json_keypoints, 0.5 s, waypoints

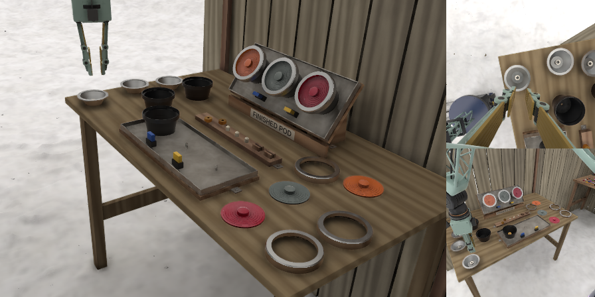R 711 383 143, 0 -2 -100, 95 -31 1, 29. Base. Camera 106 -1147 679, 54 70 -46, 81 -59 5
{"arm": {"points": [710.5, 384.5, 262.8, 687.3, 390.3, 142.7, 734.1, 374.9, 143.0]}, "base": [0.0, 0.0, 0.000]}

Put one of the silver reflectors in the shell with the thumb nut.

{"arm": {"points": [702.0, 415.0, 197.1, 677.9, 418.5, 77.0, 726.6, 411.4, 77.2]}, "base": [-0.1, 0.0, 0.000]}
